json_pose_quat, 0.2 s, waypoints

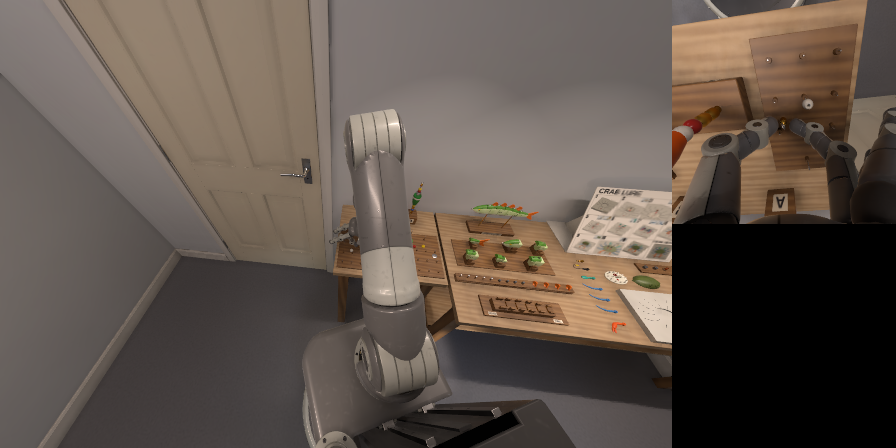R 529 -135 35, 0 0 -100, 55 83 0, 15, tips 0 -20 176, 30 125 157, 0 18 178, -30 125 157. Camera 14 134 871, 61 -18 -77, -29 -96 0
{"arm": {"position": [0.529, -0.135, 0.035], "rotation": [0.000, -0.288, -0.958, 0.001], "gripper": 0.015, "thumb": [0.000, -0.020, 0.176], "index": [0.030, 0.125, 0.157], "middle": [0.000, 0.018, 0.178], "ring": [-0.030, 0.125, 0.157]}}

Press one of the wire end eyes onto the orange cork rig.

{"arm": {"position": [0.530, -0.134, 0.032], "gripper": 0.014, "thumb": [0.000, -0.020, 0.175], "index": [0.030, 0.125, 0.156], "ring": [-0.030, 0.124, 0.157]}}
